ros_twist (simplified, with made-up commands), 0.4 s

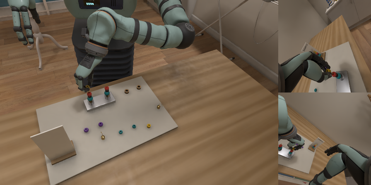R 435 -170 1135, 0 0 -100, 100 0 0, 81, tips 13 -10 103, 18 89 104, 3 90 105. L 493 -52 967, 0 0 -100, -82 57 0, 6, tips 13 -28 104, 21 -47 105, 6 -47 105. Camera 895 31 1401, -63 14 -76, 13 99 8

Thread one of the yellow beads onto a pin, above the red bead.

right_twist: {linear: {x: 0.000, y: 0.000, z: 0.000}, angular: {x: 0.00, y: 0.00, z: 0.00}}
right_gripper: {position: 0.081}
right_thumb: {thumb_x: 0.000, thumb_y: 0.000, thumb_z: 0.000}
right_index: {index_x: 0.000, index_y: 0.000, index_z: 0.000}
right_middle: {middle_x: 0.000, middle_y: 0.000, middle_z: 0.000}
left_twist: {linear: {x: 0.001, y: 0.001, z: -0.038}, angular: {x: 0.00, y: 0.00, z: 0.00}}
left_gripper: {position: 0.000}
left_thumb: {thumb_x: 0.000, thumb_y: 0.000, thumb_z: 0.000}
left_index: {index_x: 0.000, index_y: 0.000, index_z: 0.000}
left_middle: {middle_x: 0.000, middle_y: 0.000, middle_z: 0.000}
